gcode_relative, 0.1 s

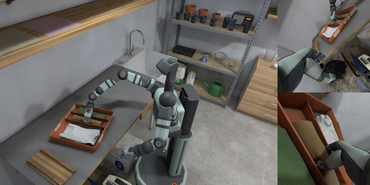R 638 -140 875, 19 -5 -98, 29 96 1, 24, tips 12 21 105, 17 58 106, 3 57 106, -11 58 102. L 366 327 1018, 9 -5 -99, -88 47 -10, 60, tips 12 -3 104, 18 -75 105, 3 -76 105, -11 -76 102. Base. Camera 441 990 2039, -14 -77 -62, -99 16 3

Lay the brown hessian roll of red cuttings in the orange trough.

T1 G91 G1 X0.0 Y0.0 Z0.0 A0.0 B0.0 C0.0 S25.9
T1 M100 (ring) 0.0 1.0 0.0
T2 G91 G1 X0.0 Y0.0 Z0.0 A0.0 B0.0 C0.0 S59.9
